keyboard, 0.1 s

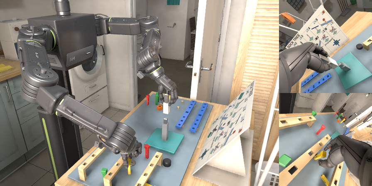R -49 561 619, 0 100 0, 24 0 97, 21, tips 13 16 104, 13 63 105, 5 36 62, -8 34 55, -18 33 50. L 108 432 823, 0 100 0, -89 0 46, 17, tips 13 -24 104, 20 -54 105, 5 -54 105, -8 -35 48, -18 -35 43. Base. Camera 1476, -1 43 91, 100 2 0

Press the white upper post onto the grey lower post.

L> f2 s1 x15
